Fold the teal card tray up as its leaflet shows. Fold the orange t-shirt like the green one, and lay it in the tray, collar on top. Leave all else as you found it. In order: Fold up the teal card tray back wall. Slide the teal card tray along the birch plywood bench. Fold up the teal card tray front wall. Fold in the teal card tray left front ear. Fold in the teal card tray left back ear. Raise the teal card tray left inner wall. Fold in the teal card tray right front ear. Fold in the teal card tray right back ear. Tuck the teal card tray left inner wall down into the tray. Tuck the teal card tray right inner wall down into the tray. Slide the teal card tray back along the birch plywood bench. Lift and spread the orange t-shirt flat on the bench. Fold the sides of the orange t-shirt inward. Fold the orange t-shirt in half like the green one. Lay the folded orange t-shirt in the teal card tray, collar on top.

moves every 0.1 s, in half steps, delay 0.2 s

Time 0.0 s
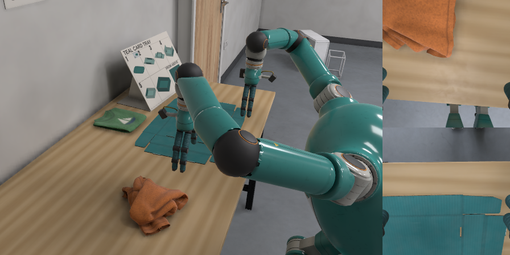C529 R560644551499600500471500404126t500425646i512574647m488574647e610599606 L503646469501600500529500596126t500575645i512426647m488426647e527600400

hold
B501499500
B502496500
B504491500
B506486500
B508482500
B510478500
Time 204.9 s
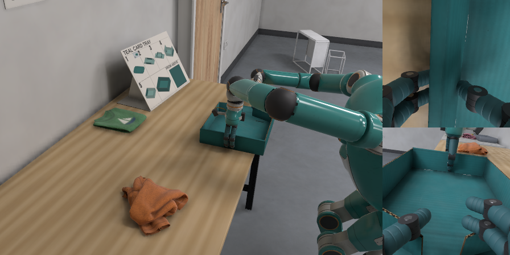C529 R572675616467524409406483529036t500474644i512530647m488525645e666666667 L547685549500600500532500595020t500518644i512481646m488481646e569610479

L498500498510504497500t500472485i500524489m500523490
L497500496513502496500t500472485i500525489m500523490
L497502494513500496500
L497502494513500496500m500522491
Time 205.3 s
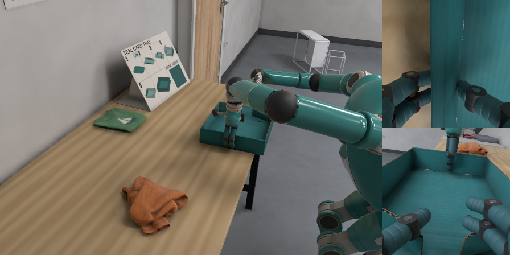C529 R572675616467524409406483529036t500474644i512530647m488525645e666666667 L547684548502600505536494593017t500517644i512482646m488483645e569610477

L497500494511500495500i500522491m500521492
hold
Lt500471484m500519493
hold
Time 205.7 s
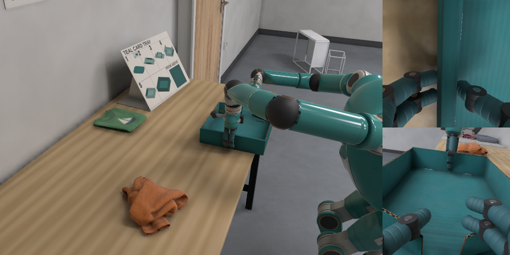C529 R572675616467524408406483529036t500474644i512530647m488525645e666666667 L547684547505599513535486593015t500518644i512485645m488486645e569612471

hold
hold
hold
hold
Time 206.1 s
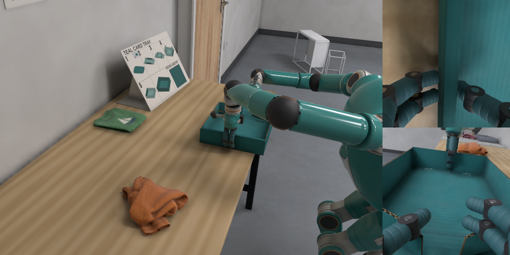C529 R572675616467524408406483529036t500474644i512530647m488525645e666666667 L547684547505599513535486593012t500515644i512486645m488487645e569612471

L500500502
L502500502
hold
hold
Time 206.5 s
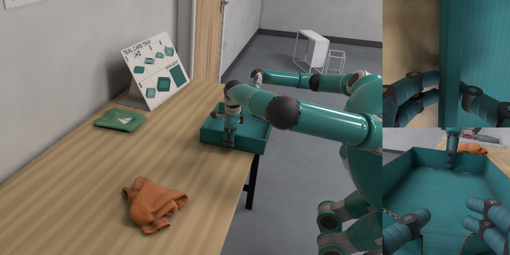C529 R572675616467524408406483529036t500474644i512530647m488525645e666666667 L547685547505599513535486593008t500513643i512487645m488487645e569612471

Lt500479487m500516493
Lt500479487i500520492m500518492
hold
hold
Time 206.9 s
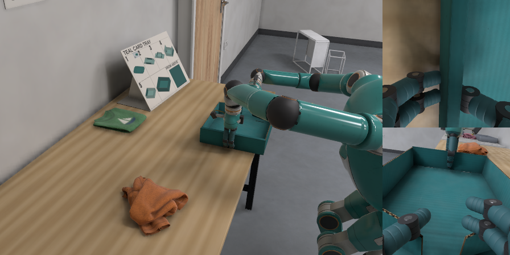C529 R572675617467524408406483529036t500474644i512530647m488525645e666665667 L547685547505599513535486593004t500509641i512488644m488489644e569612471

L501502504494500501500t500478487
L501502506487500504500
L501504506483502506500
L501504504483502506500
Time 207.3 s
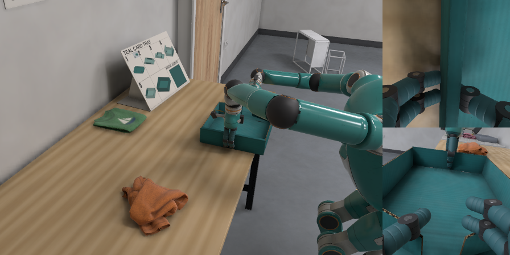C529 R572675617467524409406483529036t500474644i512530647m488525645e666665667 L547685547504600509535490593003t500509642i512488645m488489644e569612472

L501504504483500506500
L501504504483500506500
L501504504483500504500
L501504504483500504500
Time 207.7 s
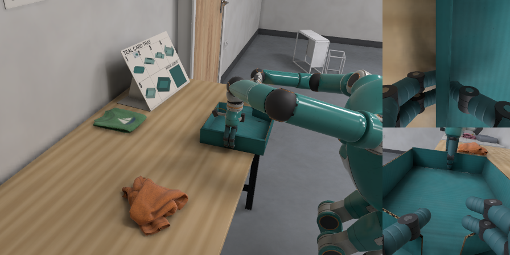C529 R572675616467524409406483529036t500474644i512530647m488525645e666666667 L547685547499600497535504593003t500508641i512488645m488488645e569610479

L499504504490500503500t500480488i500522490m500520491
L500504502496500501500
hold
hold
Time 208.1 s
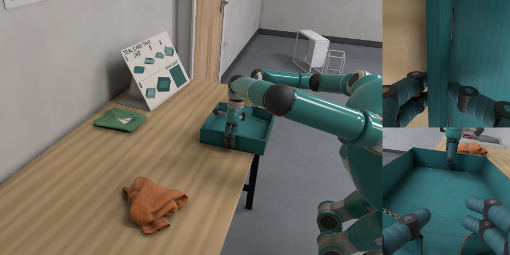C529 R572675617467524409406483529036t500474644i512530647m488525645e666666667 L547685547496599487535513593003t500508641i512488645m488488645e570609485

L500506502496500501500
L500508502492500501500
L500510502492500501500
L500512502492502503500e503496523
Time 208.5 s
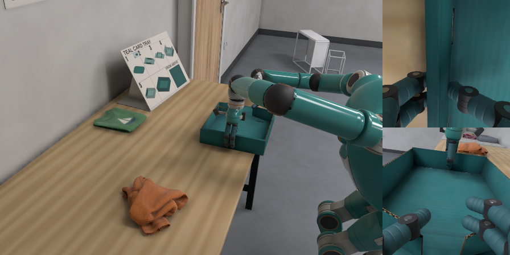C529 R572675616467524409406483529036t500474644i512530647m488525645e666666667 L547685547495599485535516592002t500508641i512488645m488488645e570609486

L500512502492502503500
L500514502492500501500t500482490i500523489m500521490
L500514502494500501500
hold
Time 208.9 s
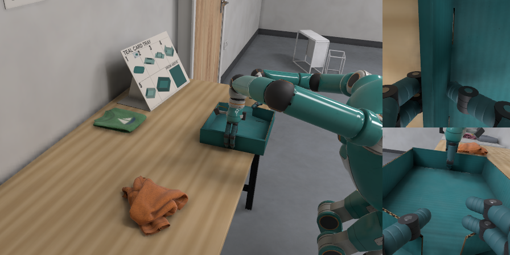C529 R572675617467524409406483529036t500474644i512530647m488525646e666666667 L547686548493598479535522591002t500507640i512487646m488488645e571608490

hold
R499494496 L500512502500498498500
R497478490502502498500t500499501i500496500m500501501e501482506
R495462479510506499500t500504500i500494499m500497500e504464513
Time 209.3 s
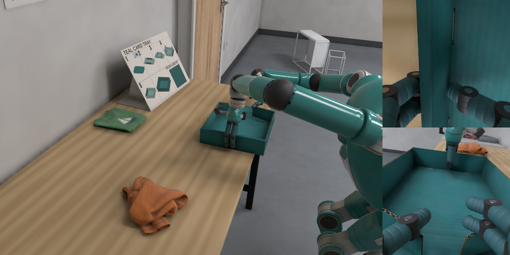C529 R572675616467524409406483529036t500474644i512530647m488525646e666666667 L547686548492597477534524591002t500507640i512487646m488488645e571608492

R496458469518510498500t500513497i500488498m500489498e508450517 L500510500500498498500
R497460463523512497500t500501500i500497500m500498500e506442517
R495462459525514497500t500506499i500495499m500495499 L500508500500498500500
R494474443527514497500t500498502i500500501m500501501
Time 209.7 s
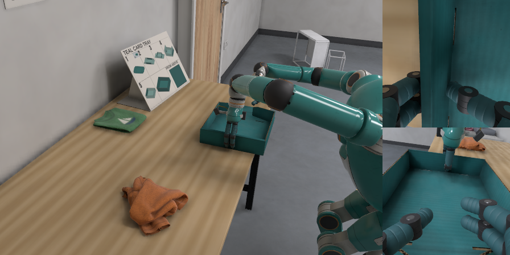C529 R572668611463533413407482532026t500479644i512522646m488522645e667659669 L547686548493597477533524591002t500507640i512487646m488488645e571608492

R494488425529514498500t500505499i500496499m500496499 Lt500483491i500523488m500522489
R493494414529516498500t500500501i500499501m500499501
R493494412529516496500t500504499i500497500m500497500
R493494412529516496500t500513495i500490497m500491497
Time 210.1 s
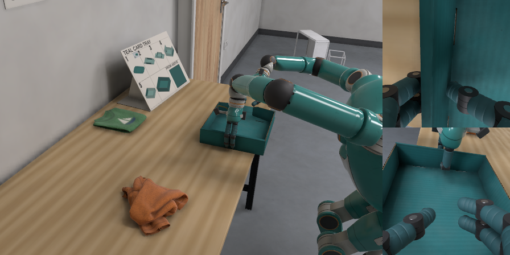C529 R570663597456551426410476537022t500480644i512520646m488520645e664647671 L547686548493597477532524592002t500507640i512488646m488488645e571608492

R491496414529516496500t500503501i500496501m500497501
R489494414529516498500t500500502i500497501m500498501
R489492414529516498500t500498503i500499502m500500502
R491492414529518498500t500502502i500496501m500497501
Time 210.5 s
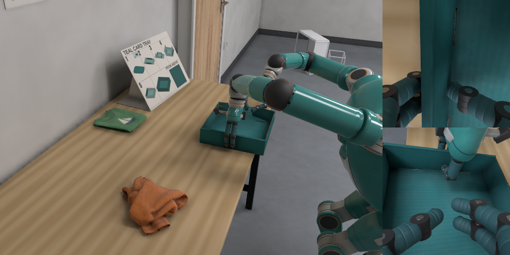C529 R568662578451566444414470541010t500487643i512514645m488515645e650639667 L547686548493597477532524592002t500507641i512488645m488488645e571608492

R492492412529518498500i500495500m500496500e391464409
R492492410529516498500t500504500i500495500m500495500e397458395
R489496416527514497500t500506500i500494500m500495500e412458389
R486508436523512497500t500506500i500495500m500495500 Lt500484492i500524488
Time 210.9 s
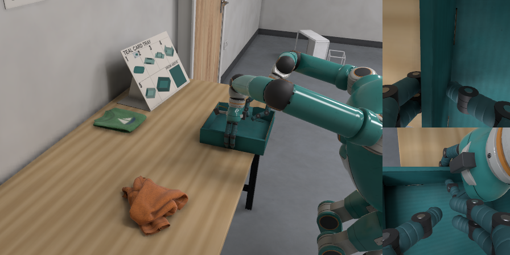C529 R566660559446577465418463544008t500487646i512511647m488513647e626633651 L547686548493597477532524592002t500507641i512488645m488488645e571608492

R483522457516508498500t500505500i500495500m500495500
R484530470512506498500t500503500m500495500
R483528474510506499500t500507497i500494498m500495498
R488516482506504501500t500516491i500487493m500488494
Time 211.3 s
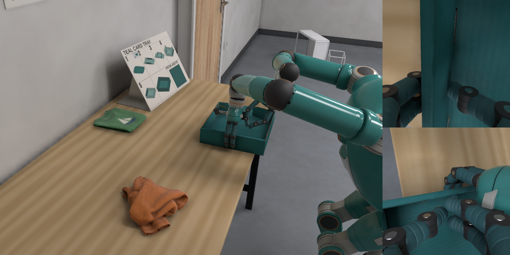C529 R563663546446582482421458544000t500493646i512506647m488508647e611627631 L547686548493597477532524592002t500507641i512488645m488488645e571608492

Rt500521488i500483491m500485492
Rm500486493
Rt500512494i500490495m500491496
R500502500t500505498i500495498m500497499
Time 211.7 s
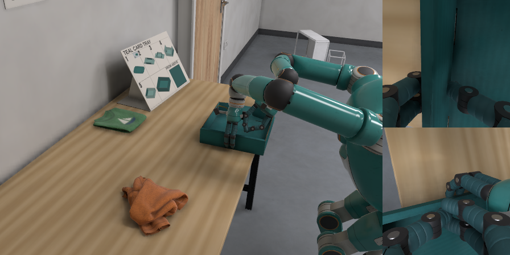C529 R562666543446583486422456544000t500499644i512502645m488503645e608628625 L547686548493597477532524592002t500507641i512488645m488488645e571608492

R498506498t500498500i500500501m500502501
R497510494
R497512492i500500499
R497514492i500499499
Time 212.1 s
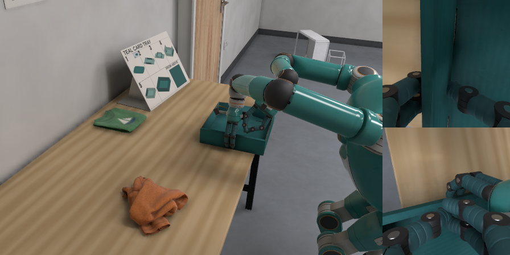C529 R561667543446583486422456544000t500497644i512504647m488505646e608628625 L547686548493597477532524592002t500507641i512488645m488488645e571608492

R497512496
R498512500
R500512502 Lt500485493i500524487m500523488
R500516502t500505498i500495498m500496498
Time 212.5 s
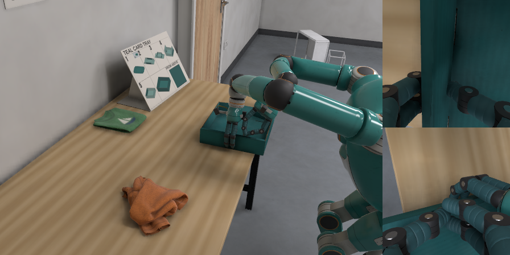C529 R561669541446583486422456544000t500496644i512504646m488505646e607630623 L547686548493597477532524592002t500507641i512488645m488488645e571608492

R498518502t500515491i500486493m500487493
R498518502t500523484i500478487m500479488
R496518501t500522484i500478487m500479488
R496516501500500498500t500517488i500482489m500482490
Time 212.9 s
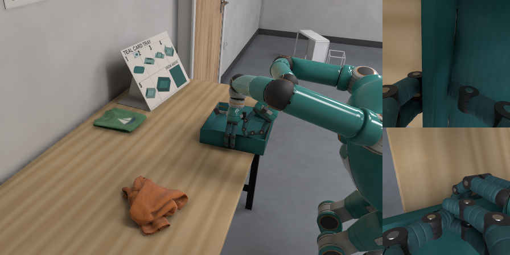C529 R561671541445583486422456544000t500501641i512503646m488504645e607631623 L547686548493597477532524592003t500508641i512488645m488488645e571608492

Rt500510493i500488493m500488494
Rt500510493i500488493
Rt500516487i500483489m500483490
Rt500515488i500483490
R498512502t500515488m500484491
R498514502t500510492i500488494m500488494
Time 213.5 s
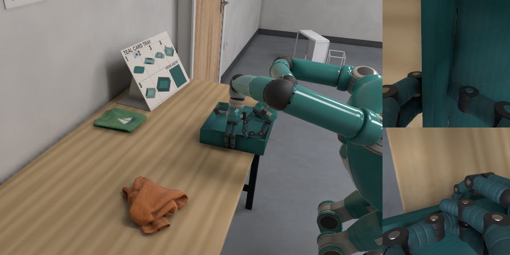C529 R561672541445583486422456544000t500504638i512501644m488502644e607631623 L547686548493597478532524592003t500508641i512488645m488488645e571608492

R498516502t500505496i500492497m500493497
R498518502t500505496
R498520502t500513488i500485491m500486492
hold
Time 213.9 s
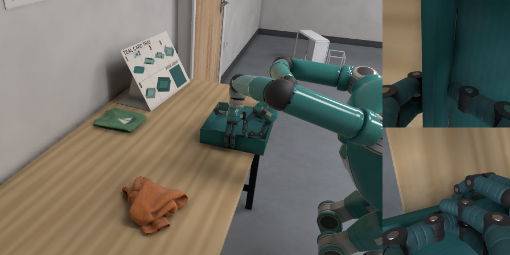C529 R561672541445582486422456544000t500504637i512501644m488502643e607632623 L547686548493597478532524592003t500508641i512488645m488488645e571608492

Rt500513490i500484491m500485492
Rt500513492m500485492
Rt500513493i500484492
Rt500514493m500484492 Lt500488495i500519491m500517492
Ri500483491 L500504502t500496499i500507498m500506498
Rt500514492i500482490 L500500502t500501500i500499500m500499500
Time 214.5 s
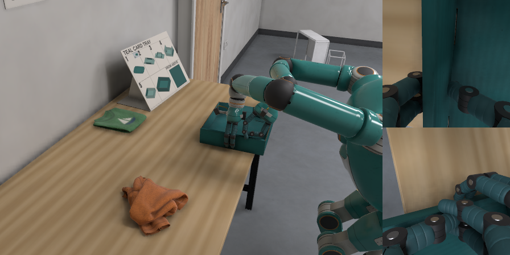C529 R561673541445583486422456544000t500506635i512500643m488501643e607632623 L547686548493597478532524592003t500508641i512488645m488488645e571608492

Rm500483491 Lt500502500i500498500m500498500
Rt500514492 Lt500503500i500497500m500497500
Ri500481490 Lt500504500i500497499m500497499
Rm500482490 Lt500509502i500494500m500495500
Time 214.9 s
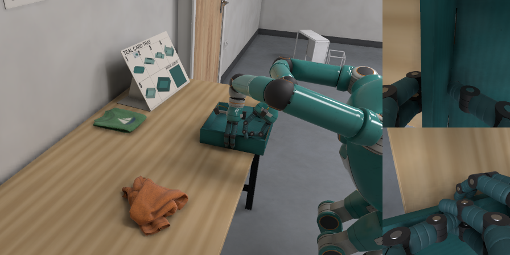C529 R562673541445582486422456544000t500507636i512500644m488501643e607632623 L547685548493597477532524592007t500509642i512485646m488485646e571608492

Rt500514491i500480489 Lt500509502m500495500
Lt500508503m500496501
Rt500513492m500482490 Lt500505502
Rt500511494i500483491m500485492
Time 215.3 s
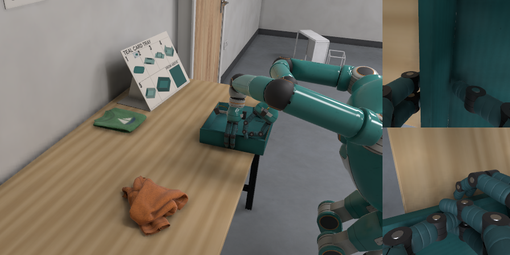C529 R562673541445582486422456544000t500508637i512500644m488502644e607632623 L547685548493597477533524592019t500517643i512481646m488481646e571608492

Rt500508496i500485492m500487493 Lt500502501
Rt500504499i500489495m500490496 Lm500499500
Rt500499502i500492497m500493498
Rt500497503i500494498m500495498 Lt500502500
Rt500492506i500499500m500499500
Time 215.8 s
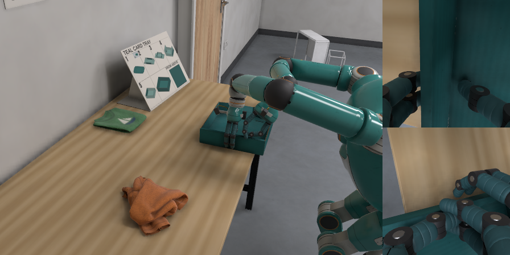C529 R562672541445582486422456544000t500508638i512501645m488503645e607632623 L547685548493597477532524592025t500522645i512479646m488479646e571608492

Rt500489507i500501501m500501501 L496504499t500502500
Lt500502501
hold
Rt500490506i500499499m500499500
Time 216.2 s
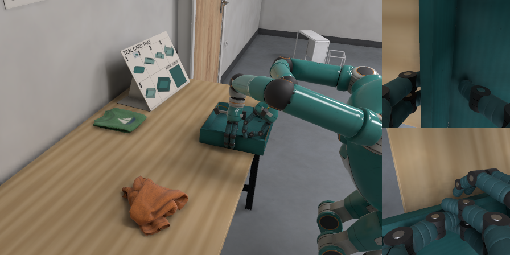C529 R561672541445582486422456544000t500507638i512503647m488505646e607632623 L547685548493597477533524592027t500522645i512479646m488478646e571608492

Rt500493505i500496498m500496499 Lt500502501
R496512501t500497503i500493497m500493497
R496504501t500500501i500490495m500490495
R498494502t500498502i500492496m500493496e500490500 Lt500503501
R498486500t500497502i500494497m500495497e500480498
R500478502m500495498e502482502
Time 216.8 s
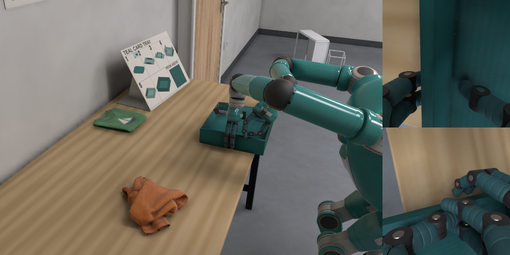C529 R561672541446583486422456544000t500507639i512502646m488503646e607632623 L547685548493597478533523592026t500522645i512479646m488478646e571608492

R503476508t500500501i500493497m500493497
R506478513t500504499i500490495m500490496
R506476513m500491495
R505482509t500499501i500495497m500495497
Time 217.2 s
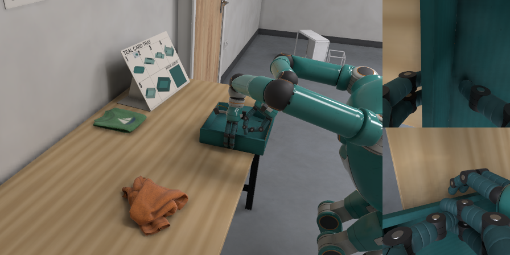C529 R562668543446583486422456544000t500506639i512501646m488502645e607628624 L547685548493597478533523592027t500523645i512479646m488478646e571608492

R501492504t500495503i500498499m500498499
Ri500497499
Rt500496502
Rt500493504i500499500m500499500
